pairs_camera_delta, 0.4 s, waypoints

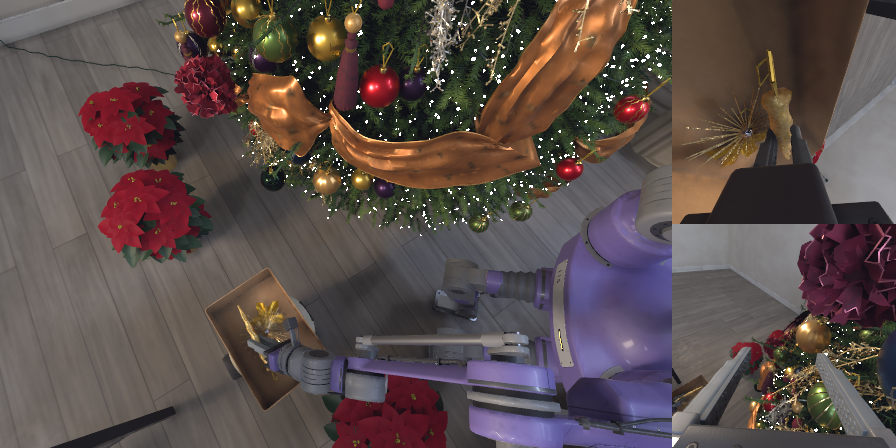R 204 -358 232, -87 -15 48, 30 -92 25, 80. L -207 304 848, -71 -1 70, -69 15 -70, 15. Camera 1356, 5 -37 -93

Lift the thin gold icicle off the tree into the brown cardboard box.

L: position x=-1 y=+7 z=+17 rotation rx=+0.2 ry=+0.0 rz=-0.4 grip=-2
